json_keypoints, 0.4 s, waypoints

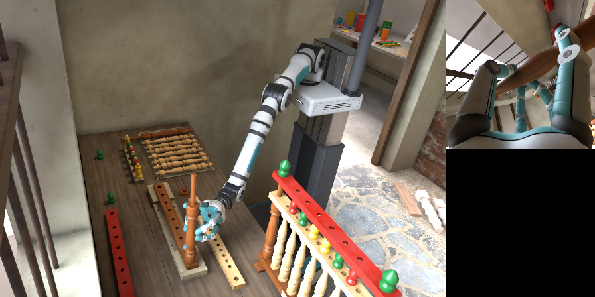R 781 531 167, 82 58 -1, -58 82 1, 29, tips 0 -25 147, 88 -29 146, 12 18 146, -11 17 146, -93 -30 144. Base. Camera 1078 1321 1004, -37 -77 -52, -92 39 7
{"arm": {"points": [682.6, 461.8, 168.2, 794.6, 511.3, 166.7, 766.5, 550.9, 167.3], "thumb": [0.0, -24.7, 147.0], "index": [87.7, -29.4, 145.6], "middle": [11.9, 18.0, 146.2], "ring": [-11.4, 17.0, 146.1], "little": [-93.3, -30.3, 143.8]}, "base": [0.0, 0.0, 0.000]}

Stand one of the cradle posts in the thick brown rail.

{"arm": {"points": [682.7, 461.5, 167.6, 795.3, 510.0, 165.1, 765.9, 551.7, 166.0], "thumb": [0.0, -26.7, 146.4], "index": [89.3, -29.3, 145.2], "middle": [13.2, 18.8, 145.2], "ring": [-12.5, 17.6, 145.2], "little": [-93.2, -30.2, 143.9]}}
